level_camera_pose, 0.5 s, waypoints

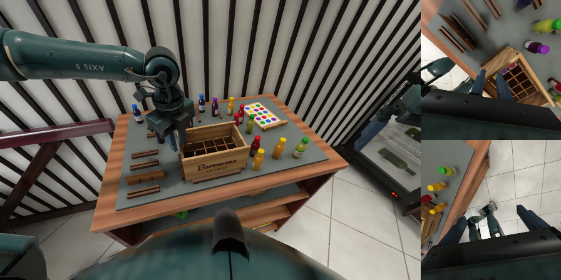R 361 235 195, 0 100 0, 86 0 -50, 110. L -91 324 310, 0 100 0, 62 -1 78, 24. Base. Head 5 45. Camera 466, 0 71 71, 100 0 0
R590559299500600500586500450110 L477581328500600500562499578024 B500500500 E500500

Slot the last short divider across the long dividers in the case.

L459581320500600500506500600024 E499500
